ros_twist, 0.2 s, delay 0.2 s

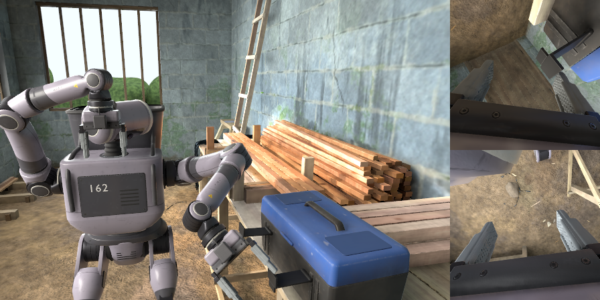R 279 10 336, 0 0 -100, 0 100 0, 94. L 636 367 98, 60 56 -57, -5 74 67, 94. Camera 1208 179 552, -95 20 -23, 20 98 0

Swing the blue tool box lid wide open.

right_twist: {linear: {x: 0.000, y: 0.000, z: 0.000}, angular: {x: 0.00, y: 0.00, z: 0.00}}
right_gripper: {position: 0.094}
left_twist: {linear: {x: -0.069, y: 0.010, z: 0.036}, angular: {x: 0.41, y: 0.24, z: -0.02}}
left_gripper: {position: 0.054}
